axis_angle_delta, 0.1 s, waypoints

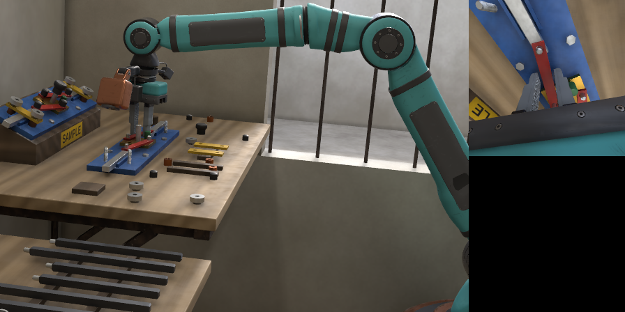R 918 141 36, 0 0 -100, -99 14 0, 23. Camera 250 1839 447, 24 -94 -24, -96 -26 7

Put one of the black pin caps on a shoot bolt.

position: 0.0 0.0 2.6; rotation: -0.13 0.35 -0.93 0.8
